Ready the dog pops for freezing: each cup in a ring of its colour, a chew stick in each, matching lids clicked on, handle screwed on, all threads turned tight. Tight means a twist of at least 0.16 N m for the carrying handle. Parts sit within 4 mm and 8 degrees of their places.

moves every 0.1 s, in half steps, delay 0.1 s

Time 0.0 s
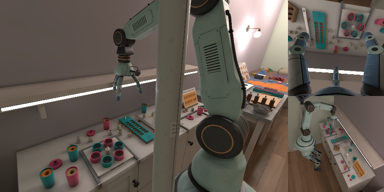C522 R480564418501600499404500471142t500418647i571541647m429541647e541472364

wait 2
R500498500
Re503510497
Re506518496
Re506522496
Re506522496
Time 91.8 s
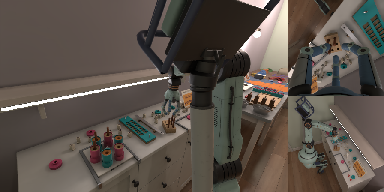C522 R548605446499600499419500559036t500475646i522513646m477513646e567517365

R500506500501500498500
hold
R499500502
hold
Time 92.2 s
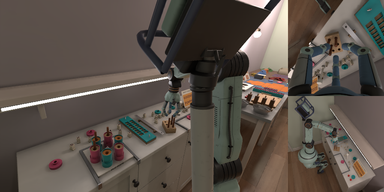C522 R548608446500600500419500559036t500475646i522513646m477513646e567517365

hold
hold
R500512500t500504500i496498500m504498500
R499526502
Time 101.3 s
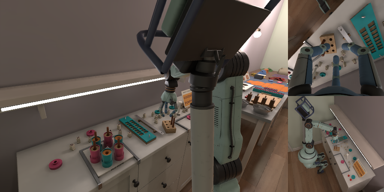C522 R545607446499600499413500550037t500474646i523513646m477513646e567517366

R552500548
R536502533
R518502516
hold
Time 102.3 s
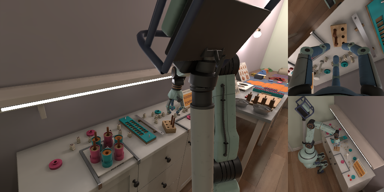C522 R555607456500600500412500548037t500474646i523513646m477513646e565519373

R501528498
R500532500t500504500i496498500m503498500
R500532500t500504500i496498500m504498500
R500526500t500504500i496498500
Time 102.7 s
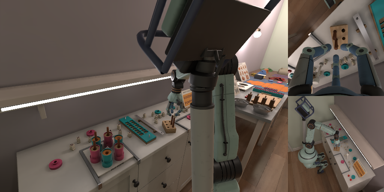C522 R555613456500600500412500548029t500478646i519511646m480512646e565519375

R501518498t500504500i496497500m504498500
R500510500t500504500i496497500m504498500
Rt500504500i496497500m504498500
Rt500504500i496498500m504498500
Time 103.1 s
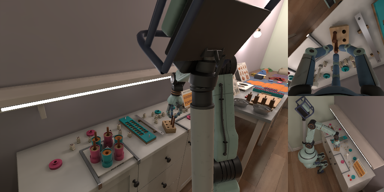C522 R555616455500600500412500548019t500483646i514508647m484509646e565519376

Rt500504500i496498500m504498500
Rt500504500i496498500m504498500
Rt500504500i496497500m504497500
Rt500504500i495497500m504497500
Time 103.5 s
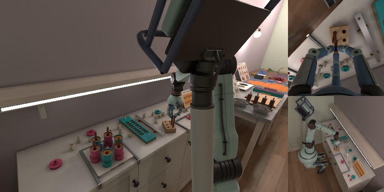C522 R555616455500600500412500548010t500488646i510506647m488507647e565519376

R500498500t500501499i497498498m503498498
R500486500t500504497i493496495m507496496
R500472500t500508495i489494492m511494493
R500456500
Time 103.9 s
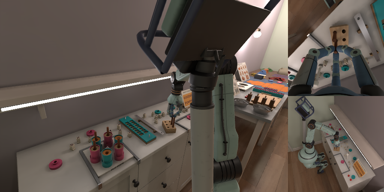C522 R555614455500600500412500548007t500488646i509505646m489506646e565519376

R497442497i490495494
R480428485
R461424473
R440432459
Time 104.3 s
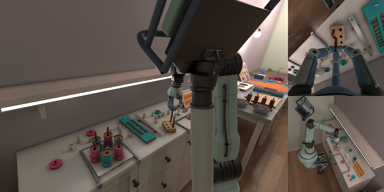C522 R552600453500600500412500548006t500489646i509504646m490506646e565518371

R427442451
R417450446
R415458443499500502500
R413466443
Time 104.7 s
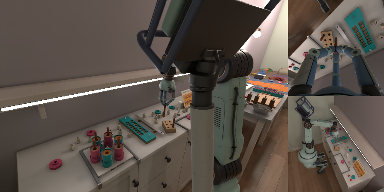C522 R536588443501600500412501548006t500489646i509504646m490506646e568517363

R410468441
R408472439
R408476439
R410482441
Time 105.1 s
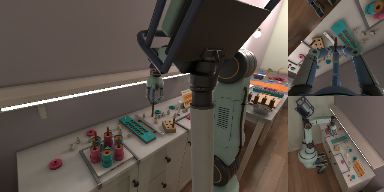C522 R517581429501600501412501548006t500489646i509504646m490506646e572516362

R408486441
R408490441
R406494438
R405502438
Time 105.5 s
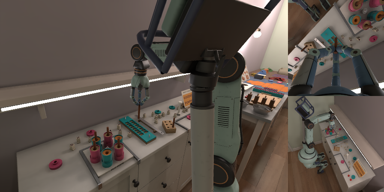C522 R497578416501600501412501548006t500489646i509504646m490506646e569517367

R410510441
R420524449
R434536458
R460536474
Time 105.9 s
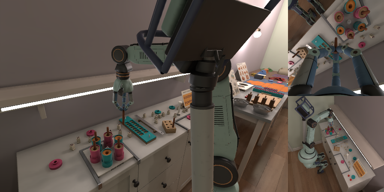C522 R479581404501600501412501548006t500489646i509504646m490506646e560519371

R481530488
R495516496
R500506500
hold
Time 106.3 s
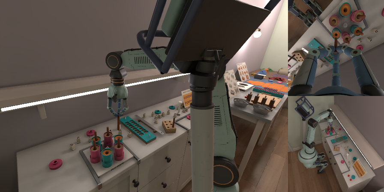C522 R475586402501600501412500548006t500489646i509504646m490506646e556520372

hold
hold
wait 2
R498524499
R498548499
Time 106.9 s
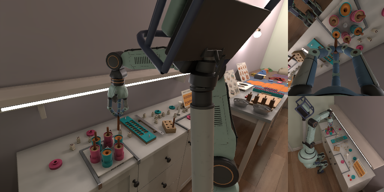C522 R475587402500600500412500548006t500489646i509504646m490506646e556520372

R498556499
R500552500
R500542500i491496495m509494494
R500534500
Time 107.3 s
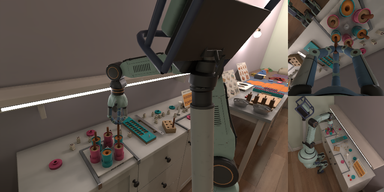C522 R475599402501600500412500548006t500489646i509504646m490506646e555521373

R500542500
R500554500
R500550500
R500534500
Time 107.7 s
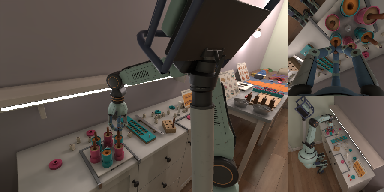C522 R475609402501600500412500548006t500489646i509505646m490506646e553521374

R500518500
R500506500
hold
hold
Rt500504499i496498498m505497498
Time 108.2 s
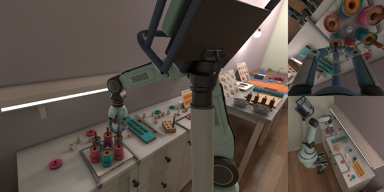C522 R475612402500600500412500548006t500489646i509505646m490506645e552522374

R500498500t500499500i499500500m501500500
R500488500t500498500i502501500m498501500
R501476503t500496500i503502500m496502500
R518462510t500489500i511506500m491505500
R540458519t500488500i513508500m489507500
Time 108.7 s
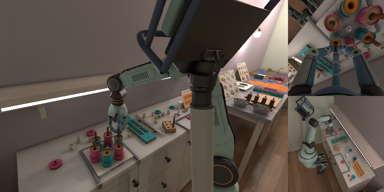C522 R475609402500600500412500548011t500486646i511506646m488507646e553521374

R563470533501502498500i510506500m492505500
R580486545
R588498547t500498501m499501501
R588504547
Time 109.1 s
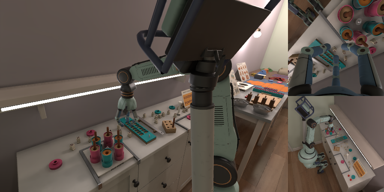C522 R487603409501600500413500549035t500475646i522512646m478513646e563519371

R589508550
R587510549
R587510549
R587510549
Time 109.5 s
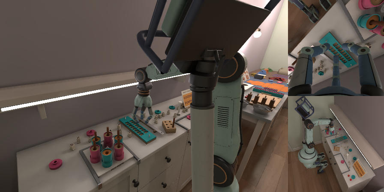C522 R507604419500600500413500549036t500474647i523513646m478513647e570517365

R587510549
R587508549
R588508552
R588508552
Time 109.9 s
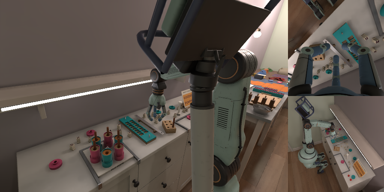C522 R526606430500600500413500549036t500474647i523513646m478513647e571516361

R587506549
R589504550
R579502547501498498500
R565500540
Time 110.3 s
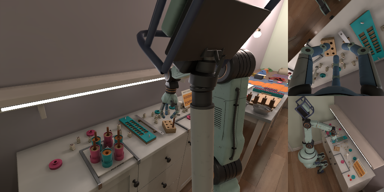C522 R545607441500600500413500549036t500474647i523513646m478513647e568516362

R548500528
R528502517
R512502508
hold
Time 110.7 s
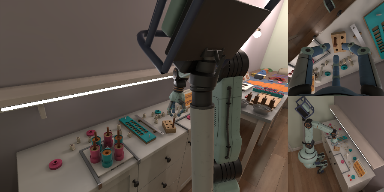C522 R556607447500600500412500548036t500474647i523513646m478513647e566517365

R500500500
hold
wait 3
R500514500t500506500i496498501m505497500
R500528500
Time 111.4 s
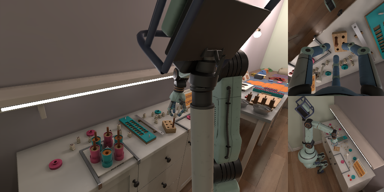C522 R556607447500600500412500548036t500474647i523513646m478513647e566517365

R500532500t500506500i496498500m505497500
R497530501t500506500i495497500m505497500
R498526499t500506500i495497500m505497500
R500520500t500506500i495497500m505497500
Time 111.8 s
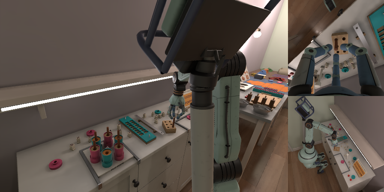C522 R556614448501600500412501548024t500481647i518511647m483510647e566517368

Rt500506500i495497500m505497500
Rt500506500i495497500m505497500
Rt500506499i495497499m505497499
Rt500506499i494497499m506496499
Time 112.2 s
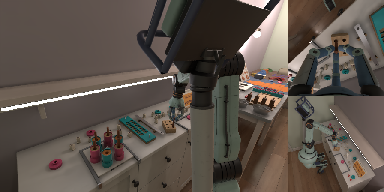C522 R556616448501600500412500548010t500488647i513507647m489507647e566518369

Rt500503498i495497497m504497497
Rt500506497i491495495m508495495
R500488500t500509495i488493492m512493492
R500472500t500509495
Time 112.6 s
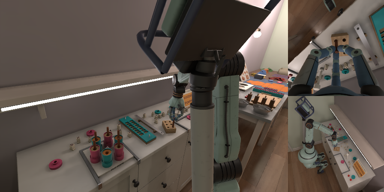C522 R556616448501600500412500548007t500490647i511506647m490506647e566518369

R500454500
R495444496
R466444481499500497500
R432452463497500495500
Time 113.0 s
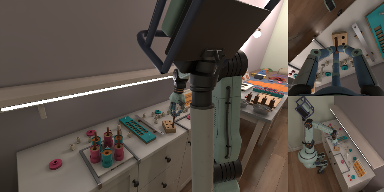C522 R556607447500600500412500548006t500491646i511506646m491505647e566517365

R415460451497500495500
R411464444495500496500
R413466438497500497500
R415470437496500499500
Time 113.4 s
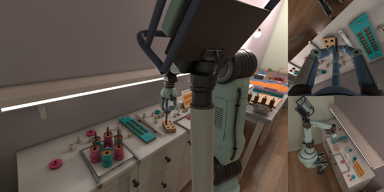C522 R539598437505600498412505548006t500491646i511506646m491505647e570516360

R412470434496500499500
R412470434
R416472435
R417474433
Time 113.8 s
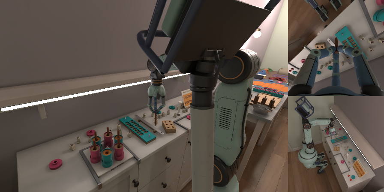C522 R521591423507600497413507548006t500491646i511506646m491505647e574516360

R415476431
R415478431
R416478429
R415480426499500504500
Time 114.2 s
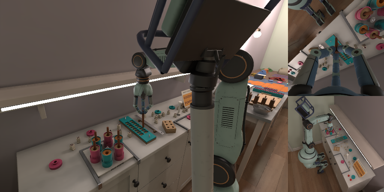C522 R503585408507600498413507548006t500491646i511506646m491505647e573516365

R417482425m512495494
R419486425500500506500
R417492425500500506500
R417498425500500506500
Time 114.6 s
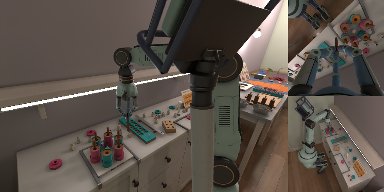C522 R485581392505600499413505548006t500491646i511506646m491506647e565518369

R425512434500500506500
R438522444500500506500
R461528464501500504500
R476526482
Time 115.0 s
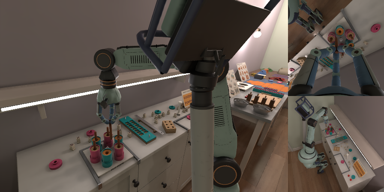C522 R469583378502600500412501548006t500491646i511506646m491506647e555520370

R491516495
hold
hold
R500500500
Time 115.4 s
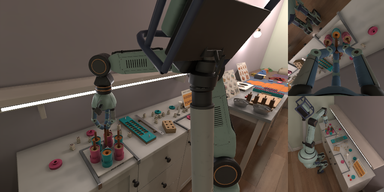C522 R466586376501600500412500548006t500491646i511506646m491506647e552521370

hold
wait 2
R500524500
R501548503501500503500i490493494m512494493
R501554503
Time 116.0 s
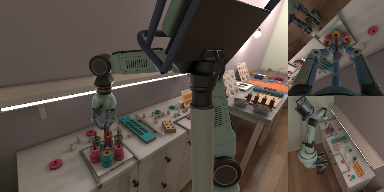C522 R466588376500600500412500548006t500491646i511506646m491506647e552521370

R502550501
R500542500
R500536500
R500544500
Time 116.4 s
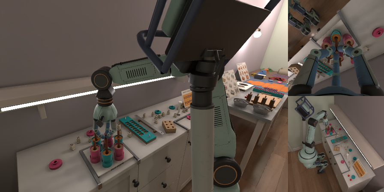C522 R466599376499600501412499548006t500491646i511506646m491506646e552521370

R500554500
R499548502
R500534500
R500518500
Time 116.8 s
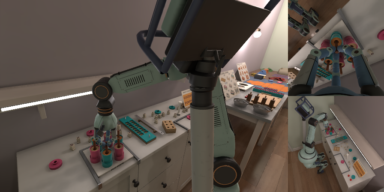C522 R466609376499600501412499548006t500491646i511506646m491506646e550522370

R500504500
hold
hold
R500500500t500504498i494497497m506497497
R500496500t500499500i499500500m501500500
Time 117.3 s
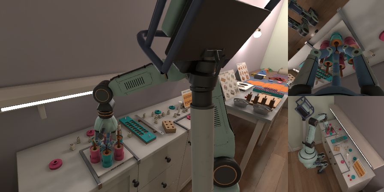C522 R466612376499600501412499548006t500491646i511506646m491506646e549522371

R500486500t500498500i502501500m498501500
R501474503t500496500i504502500m496502500
R515460518t500489499i509505499m491505499
R533454536t500489500i509505500m490505500
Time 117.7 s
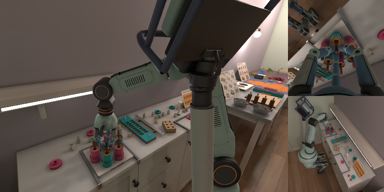C522 R467607377499600501412499548012t500487647i514508647m488507647e550522370

R552462555500502500500i505503500m493504500
R568474568501504498500
R578486571
R580494572501502498500
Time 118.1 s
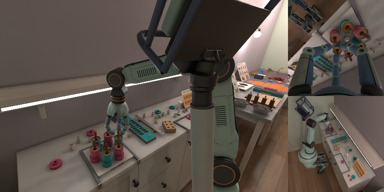C522 R479600389499600500413499550030t500477647i520511647m480511647e561519370

R580502572501504498500
R578506569
R582506573503504497500
R582508573
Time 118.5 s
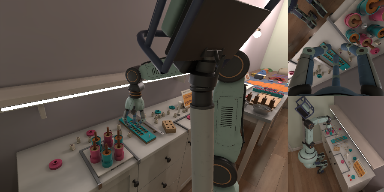C522 R496600405500600500414500552030t500477647i520511647m480512647e571517367

R580512570501502498500
R580512570501504498500
R580512570
R580514570501502496500
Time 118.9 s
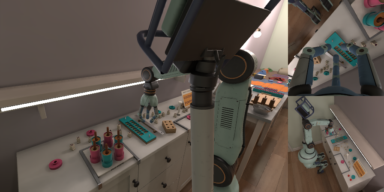C522 R514603420500600500416500554030t500477647i520511647m480512647e574516362

R580516570501504496500
R582518571
R580518570503502499500
R580518570503502499500
